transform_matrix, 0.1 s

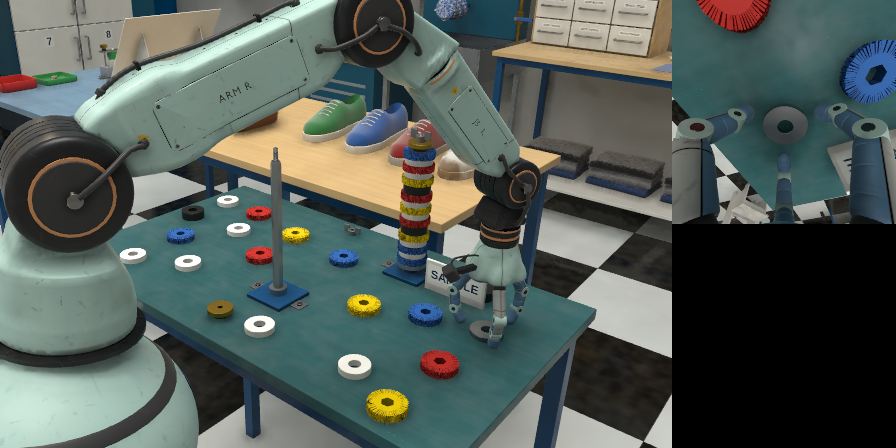R 538 -222 21, 0 0 -100, 78 63 0, 76, tips 0 -46 147, 40 23 146, -39 23 146. Base. Camera -340 -626 612, 70 58 -41, 65 -76 2
matrix: -0.628 0.778 0.004 0.538 0.778 0.628 -0.003 -0.222 -0.005 0.001 -1.000 0.021; gripper: 0.076; thumb: 0.000 -0.046 0.147; index: 0.040 0.023 0.146; middle: -0.039 0.023 0.146
base: 0.000 0.000 0.000

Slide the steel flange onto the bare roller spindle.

matrix: -0.628 0.778 0.006 0.538 0.778 0.628 -0.004 -0.222 -0.007 0.002 -1.000 0.013; middle: -0.040 0.023 0.146
